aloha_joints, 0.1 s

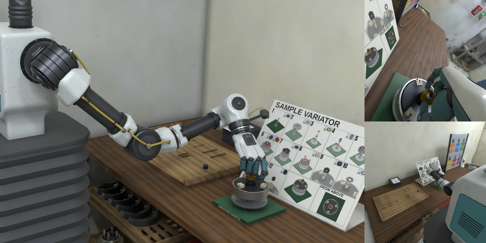R joints 40 11 65 -30 -105 86, 527 -437 98, 0 -2 -100, -19 -98 2, 16, tips 14 25 107, 20 68 108, 7 45 63, -10 42 56, -22 42 51. Torso joints 398. Base. Camera -521 -1460 761, 57 76 -32, 81 -59 4
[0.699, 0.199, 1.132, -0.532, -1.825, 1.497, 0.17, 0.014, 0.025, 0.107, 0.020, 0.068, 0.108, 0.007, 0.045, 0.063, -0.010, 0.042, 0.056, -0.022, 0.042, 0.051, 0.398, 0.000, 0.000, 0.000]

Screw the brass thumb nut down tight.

[0.685, 0.199, 1.157, -0.534, -1.850, 1.504, 0.01, 0.018, 0.033, 0.104, 0.020, 0.060, 0.105, 0.007, 0.045, 0.064, -0.010, 0.042, 0.056, -0.022, 0.042, 0.050, 0.398, 0.000, 0.000, 0.000]
